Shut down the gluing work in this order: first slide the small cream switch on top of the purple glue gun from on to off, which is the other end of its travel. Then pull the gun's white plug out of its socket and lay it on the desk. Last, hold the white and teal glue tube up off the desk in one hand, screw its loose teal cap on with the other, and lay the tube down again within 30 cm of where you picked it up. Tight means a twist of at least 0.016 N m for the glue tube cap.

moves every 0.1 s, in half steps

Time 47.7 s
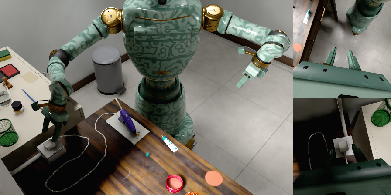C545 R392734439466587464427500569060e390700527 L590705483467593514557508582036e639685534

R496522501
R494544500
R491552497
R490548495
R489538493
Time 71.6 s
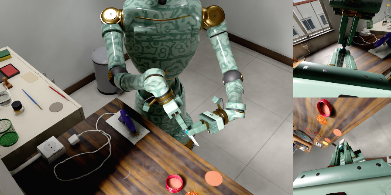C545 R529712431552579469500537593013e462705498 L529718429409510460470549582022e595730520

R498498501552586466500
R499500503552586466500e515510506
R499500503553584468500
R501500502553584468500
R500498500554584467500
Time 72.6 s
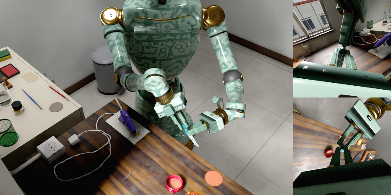C545 R529712431552579468583444494013e469708501 L529717429409510460470549582022e595730520

R499498503553584468500e506502500
R498498501553584468500
R498500501553584468500
R501498502553584468500
R501498502549580469500
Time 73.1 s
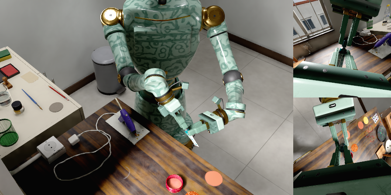C545 R529712431551580468522452415013e472708502 L529717429409510460469549582022e595730520

R501498502531552479500
R501500502512520492500 L498500501
hold
hold
hold
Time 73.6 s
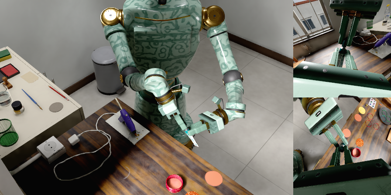C545 R529713431551580468498464407013e474709503 L529718429409510460469549582021e595730520

R501498502500500500510
R501498502500500500509
hold
hold
R498498501489480506500
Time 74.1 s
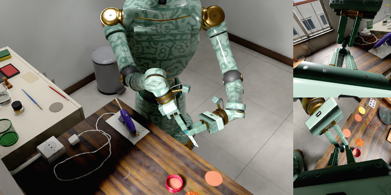C545 R529713431551580468498464407022e474709503 L529718429409510460469549582021e595730520

R498498501466446520500
R498500501451422531500
R501500502446414535500
R501498502446414535500 L501498502
R500498500446414533500
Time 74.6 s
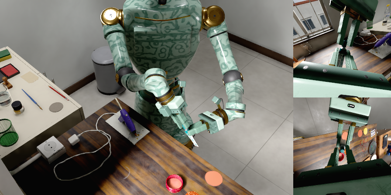C545 R529713431551580468566440455022e469708501 L529718429409510460469549582021e595730520

R498498501446412533500
R499498503446412535500
R501498502446412535500
R500498500446412533500
R498498501446412533500
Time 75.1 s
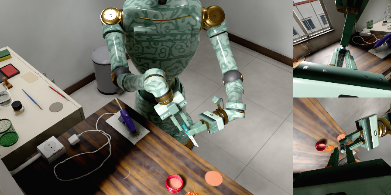C545 R529712431552579468582464545022e465706499 L529718429409510460469549582021e595730520

R499498503446414533500
R501498502444414535500
R501500502444412535500
R500500500446412535500
R498498501446412533500
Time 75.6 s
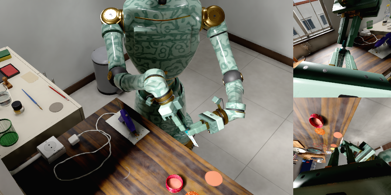C545 R529713431552579469524521595022e461705498 L529718429409510460469549582021e595730520

R501498502446414533500
R501498502444414535500
R501498502444412535500
R498500501446412535500
R498500501446414533500
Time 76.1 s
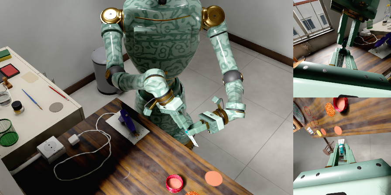C545 R529713431552580469444559558022e459703497 L529718429409510460469549582021e595730520

R499498503446414533500
R501498502446412533500
R500498500446412535500
R498498501444414535500
R499498503444412533500
